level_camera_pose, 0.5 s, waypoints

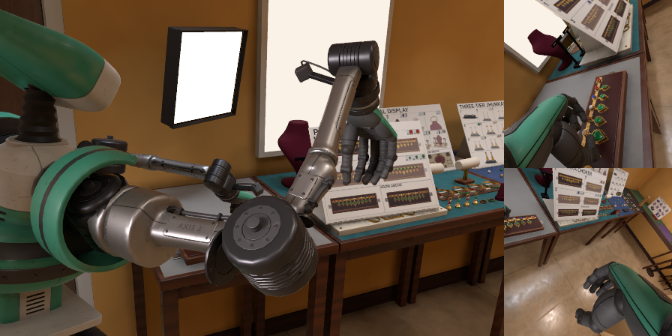R 190 262 763, -12 98 -14, 65 19 74, 36, tips 15 21 124, 21 72 125, 4 72 125, -12 73 122, -27 75 109. L -9 545 1133, 4 100 6, -47 7 -88, 13, tips 18 -27 106, 17 -66 108, 6 -43 74, -10 -40 66, -21 -39 59. Base. Camera 600, 1 31 95, 100 -2 0
R547565441488598486565519574036t500500500i500500500m500500500r500500500l500500500 L498636533504600506453507412013t500500500i500500500m500500500r500500500l500500500 B500500500

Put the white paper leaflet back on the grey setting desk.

R548566441488598486565519574036i500501500 L498636533503600506453507412013 B514394609
